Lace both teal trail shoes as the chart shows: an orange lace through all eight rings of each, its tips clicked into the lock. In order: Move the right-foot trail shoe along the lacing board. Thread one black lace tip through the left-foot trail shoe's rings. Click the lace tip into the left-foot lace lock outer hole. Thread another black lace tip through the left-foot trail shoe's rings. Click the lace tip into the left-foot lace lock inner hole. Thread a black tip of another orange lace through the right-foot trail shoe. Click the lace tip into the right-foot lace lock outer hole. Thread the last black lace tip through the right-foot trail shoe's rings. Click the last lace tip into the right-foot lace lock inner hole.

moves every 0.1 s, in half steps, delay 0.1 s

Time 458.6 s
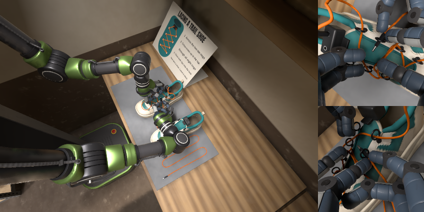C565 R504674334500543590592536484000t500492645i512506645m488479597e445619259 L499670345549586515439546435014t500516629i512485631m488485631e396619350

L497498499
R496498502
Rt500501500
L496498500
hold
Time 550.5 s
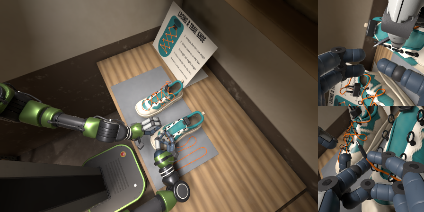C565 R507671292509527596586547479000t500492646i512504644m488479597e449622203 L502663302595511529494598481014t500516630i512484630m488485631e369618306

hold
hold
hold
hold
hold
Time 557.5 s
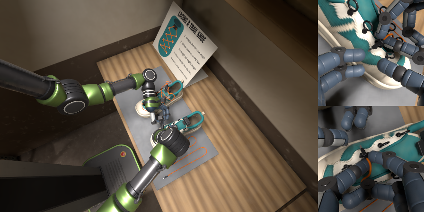C565 R513674299532583546591460508000t500492645i512505645m488479597e454622211 L507676309554557438449463422014t500516630i512484630m488485631e419619315

Ri500499499
Rt500501500
Ri500498498 L501500497503502501500
Rt500501500 L506504490507508501500
Ri500497498 L513506485512512501500
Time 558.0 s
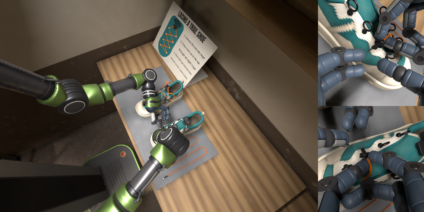C565 R513674299532583546592460508000t500493645i512505644m488479597e454622211 L508677309553558438448464422014t500516630i512484630m488485631e420618315

L515508481513514500500
Ri500496499 L515506484512512501500
Rt500499500i500497500 L511506486
L507506488
L506506488
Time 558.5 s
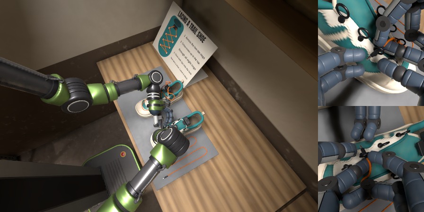C565 R514674299532583546592461508000t500492645i512504644m488479597e454622211 L511678306548563438443469424014t500516630i512484630m488485631e423617315

L505504491
hold
hold
hold
Lt500495500i500505500m500505500
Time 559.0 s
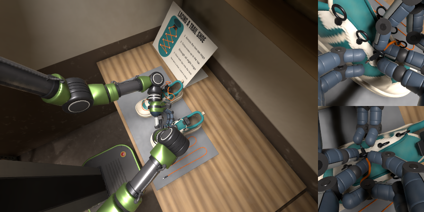C565 R514674299532583546592460508000t500492645i512504645m488479597e454622211 L512679305548563438443469424014t500516630i512485630m488485631e424617315

hold
Lt500495500m500505500
Lt500495500i500505500m500505500
L499498498t500495500i500505501m500505500
Lt500494500m500505500
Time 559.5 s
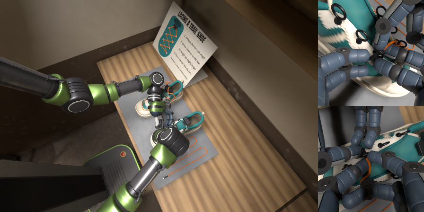C565 R513674299532583546592461508000t500492645i512504645m488479597e454622211 L511679305548563438443469424001t500510630i512491631m488492631e424617315

Lt500497499i500502500m500501500
Lt500496497i500502498m500502498
Lt500494495i500504497m500503497
Rt500501500i500501500 Lt500492494i500505496m500505496
Rt500502499i500501499 Lt500493495m500504498
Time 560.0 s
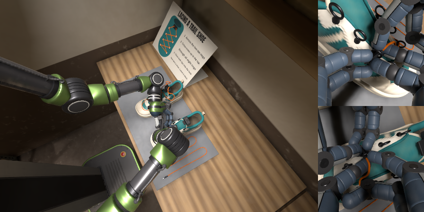C565 R513674299532583546592461508000t500491645i512504645m488479597e454622211 L512679305548563438443469424000t500506628i512494630m488496628e424617315

Rt500503499i500502499 Lt500496498i500505497
Rt500496501i500503500 Lt500500501i500502499m500500501
Rt500494502i500504501
R499498498t500494501i500505501 Li500503499
Rt500494501i500505501 Lt500499500i500503498m500501500
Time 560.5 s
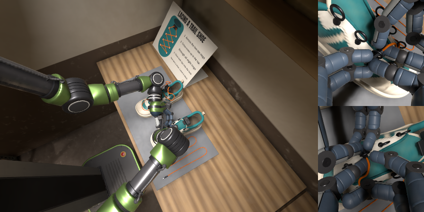C565 R513674299532583546591460508000t500490646i512508644m488479597e454622211 L512679305548563438443469424000t500506628i512494630m488496629e424617315

Rt500494501i500505501
Ri500505501
Ri500505501 Li500504498
Rt500499502
Rt500502501
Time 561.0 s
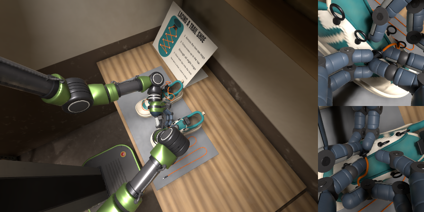C565 R514674299532583546592461508000t500486646i512515646m488479597e454622211 L512679305548563438443469424000t500506628i512494631m488496629e424617315

Rt500503501
Rt500504500
Rt500504499
Rt500502499
Rt500499499
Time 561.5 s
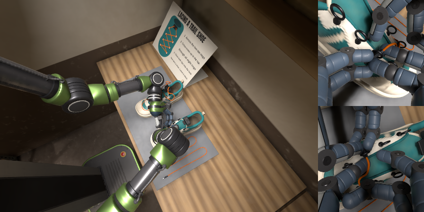C565 R513674299531583546592461508000t500491646i512516646m488479597e454622211 L512679305548563438443469424000t500506629i512494631m488496630e424617315

Rt500496499 L497502499
Rt500495499 L497506504
R496496497t500494500 L497510508503500501500
R496492495t500499501 L497512512504500500500
R495488494t500502501i500501500 L495512513512498501500t500497499i500502499
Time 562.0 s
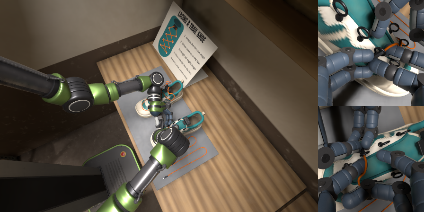C565 R513674299532583546592461508000t500486645i512516646m488479597e454622210 L511681306548563439443469424000t500506628i512495631m488496629e425617316

R496482491 L493508512519494502500
R498478486500502500500i500502500 L489502510527488505500
R500472478502508499500t500502500 L486496509532480507500
R508468470505518497500 L484492508535474508500
R518466458508530498500 L484490508533468509500
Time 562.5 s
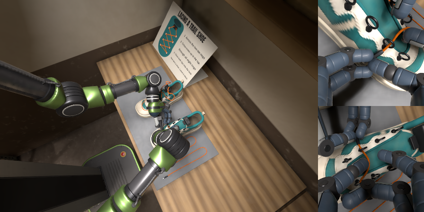C565 R513670297533583546592460506000t500489646i512518646m488479597e453622209 L510682309549573454450480416000t500505629i512494631m488496630e419619312

R525466450512540497500 L485490510531468509500
R531464445513544498500 L485490510531468509500
R530466443513546500500 L487488511536474505500
R531464445513546500500 L487484511540480501500
R531466445513546500500 L489482510545486496500
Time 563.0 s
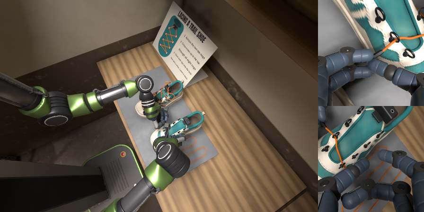C565 R520662285547578540588461472000t500489646i512518646m488479597e445622201 L507680312552585488472504404000t500505629i512494631m488496630e403622303

R530468443513546500500 L489482510546488494500
R530472441514546502500 L489482510546490494500
R529474440515546504500 L490480511546490494500
R528476438516546506500 L492476511546492494500
R529478440514546506500 L494472510548496494500
